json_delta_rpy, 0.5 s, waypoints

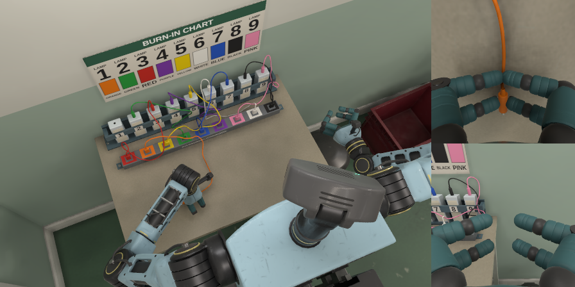R 418 -363 978, 100 0 -9, 0 -100 0, 22, tips 19 -19 109, 19 20 109, -19 19 109, -19 -19 109. L 356 172 810, 0 0 -100, -98 -20 0, 0, tips 19 6 108, 19 -7 108, -19 -11 108, -19 11 108. Base. Camera -37 220 2125, 39 -14 -91, -37 -93 -1

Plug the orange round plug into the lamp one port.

{"right": {"position": {"x": 0.2, "y": 0.0, "z": -0.3}, "thumb": {"thumb_x": 0.0, "thumb_y": -0.7, "thumb_z": -0.3}, "index": {"index_x": 0.0, "index_y": 0.9, "index_z": 0.2}, "middle": {"middle_x": 0.0, "middle_y": 0.4, "middle_z": -0.2}, "ring": {"ring_x": 0.0, "ring_y": 0.2, "ring_z": -0.1}}, "left": {"position": {"x": 52.0, "y": 20.5, "z": 132.6}, "rotation": {"roll": -16.7, "pitch": -7.4, "yaw": 14.3}, "thumb": {"thumb_x": 0.0, "thumb_y": -4.1, "thumb_z": -2.8}, "index": {"index_x": 0.0, "index_y": 8.0, "index_z": -5.0}, "middle": {"middle_x": 0.0, "middle_y": 6.8, "middle_z": -4.2}, "ring": {"ring_x": 0.0, "ring_y": -7.0, "ring_z": -4.0}}}
